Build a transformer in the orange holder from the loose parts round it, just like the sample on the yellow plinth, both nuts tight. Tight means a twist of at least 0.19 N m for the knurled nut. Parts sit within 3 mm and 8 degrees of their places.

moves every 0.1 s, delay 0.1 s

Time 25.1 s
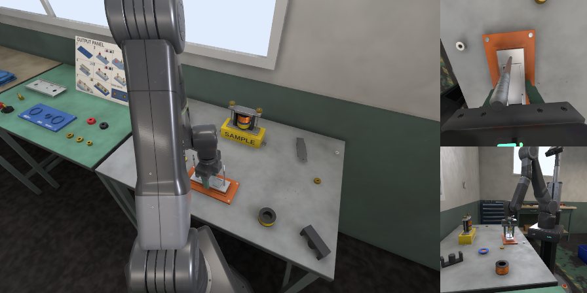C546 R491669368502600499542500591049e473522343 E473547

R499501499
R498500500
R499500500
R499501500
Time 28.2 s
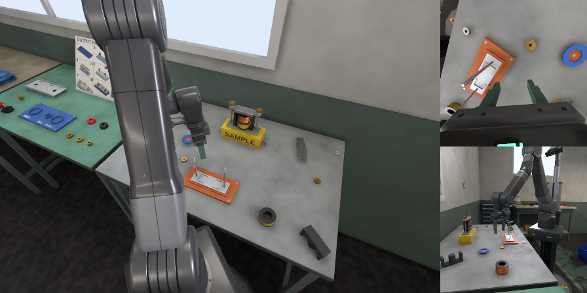C546 R482653393512599493472510595058e467521341 E473547

R490499531499482497500
R489499531499482497500
R489499532499482497500
R489499532500482497496
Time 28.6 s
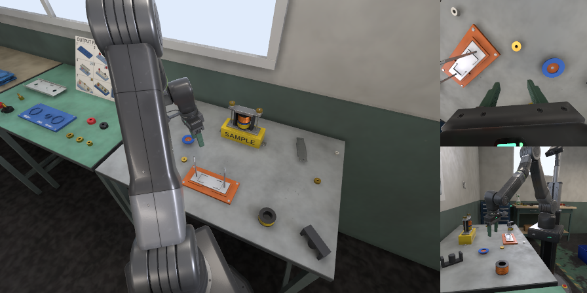C546 R477653408518598494447515584058e463527348 E473547

R489499531500482497500
R489498532500482497495
R489499532500481497500
R489499532501481496500
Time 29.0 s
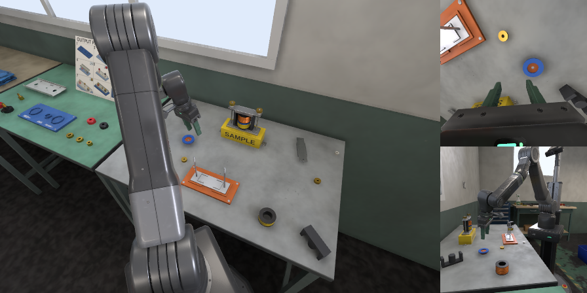C546 R472653424524597500424519562053e457534356 E473547

R489499532501482496500
R489499532501482497500
R489498533501482497500
R489498533501482497500
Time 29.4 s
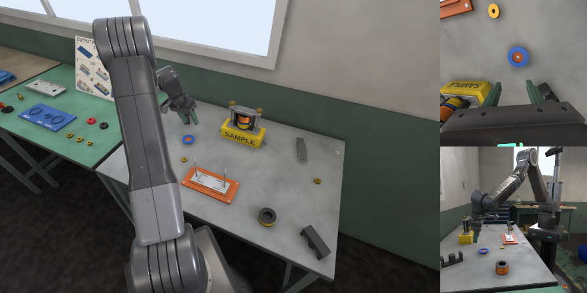C546 R467653439528596508411523539053e454541361 E473547

R489499533502481497500
R489499533502481497500
R488498533502482497500
R488498532502482497500
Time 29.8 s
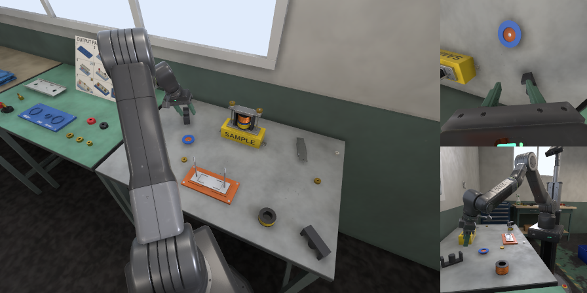C546 R462653454529594518405527513053e451548366 E473547

R489498530502483498500
R490499526502485498500
R493499518502489499500
R495499510502494500500
